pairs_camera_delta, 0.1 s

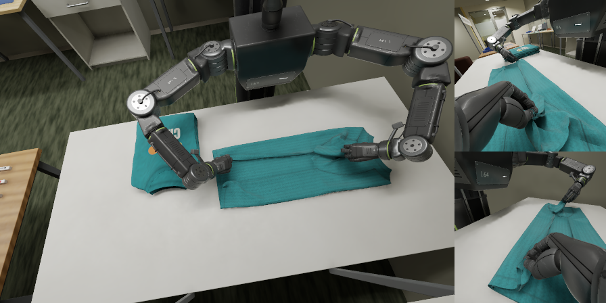R -19 27 853, -3 -16 99, 99 -17 0, 0, tips 15 42 101, 18 51 107, 5 47 106, -10 41 103, -23 42 91. L 460 -13 786, 0 -2 100, 99 -10 0, 0, tips 9 -43 100, 18 -44 105, 6 -50 107, -11 -40 102, -23 -42 92. Base. Camera 815, -8 -44 -89

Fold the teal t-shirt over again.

R: position x=+0 y=+0 z=+1 thumb thumb_x=+3 thumb_y=+28 thumb_z=-19 index index_x=-1 index_y=-27 index_z=-13 middle middle_x=-1 middle_y=-12 middle_z=-6 ring ring_x=+0 ring_y=+0 ring_z=+0 little little_x=+0 little_y=+0 little_z=+0 | L: position x=+1 y=+3 z=+2 thumb thumb_x=+9 thumb_y=-25 thumb_z=-18 index index_x=-2 index_y=+20 index_z=-11 middle middle_x=-2 middle_y=+15 middle_z=-8 ring ring_x=+0 ring_y=+0 ring_z=+0 little little_x=+0 little_y=+0 little_z=+0 | base forward=+0 left=+0 turn_left=+0.0
